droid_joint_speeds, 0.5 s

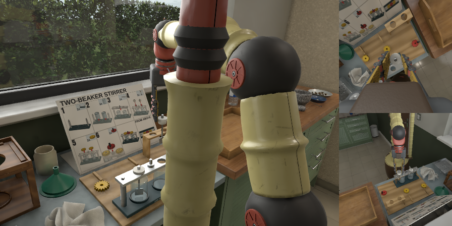R joints -7 3 13 77 -2 77 9, 606 62 265, 17 -1 -98, -2 -100 1, 36. Torso joints 41. Base. Camera -194 260 601, 89 -25 -38, -25 -97 4

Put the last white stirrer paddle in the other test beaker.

[-0.16, -0.33, 0.06, 0.33, -0.12, -0.03, 0.71, 0.80, 0.000, 0.000, 0.000, 0.000]
